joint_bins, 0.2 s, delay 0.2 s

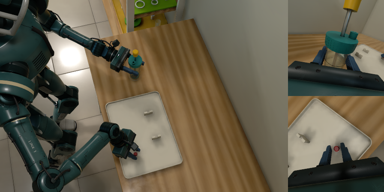R joints 60 61 -89 110 -147 66 87, 482 -315 34, 49 -19 -85, -37 -93 -1, 28. L joints -2 19 -30 106 -18 -12 -146, 499 70 90, 89 -44 -9, -45 -90 0, 53. Torso joints 443. Base. Camera 453 -699 1404, 5 43 -90, 100 -2 4

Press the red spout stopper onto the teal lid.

128 128 128 128 128 128 128 2 128 128 128 128 128 128 128 100 128 128 128 128
